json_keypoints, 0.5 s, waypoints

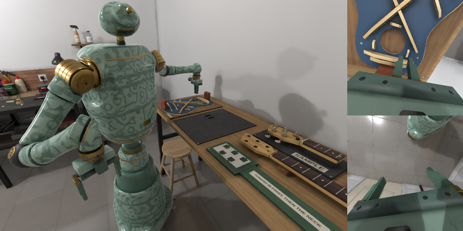R 241 -361 86, -1 1 -100, 18 98 0, 110. L 121 732 85, 0 0 -100, -85 53 0, 13. Base. Camera 657 -570 511, -47 78 -42, 86 50 -4
{"right": {"points": [242.1, -361.4, 205.6, 229.9, -424.7, 85.2, 252.9, -296.7, 85.9]}, "left": {"points": [121.2, 731.8, 205.2, 107.5, 741.0, 85.2, 135.5, 723.4, 85.2]}, "base": [0.0, 0.0, 0.000]}

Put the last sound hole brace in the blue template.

{"right": {"points": [242.6, -362.2, 205.3, 230.4, -425.3, 84.9, 253.4, -297.4, 85.7]}, "left": {"points": [153.5, 674.0, 301.3, 114.2, 685.7, 181.2, 193.4, 661.4, 181.5]}, "base": [0.0, 0.1, 0.000]}
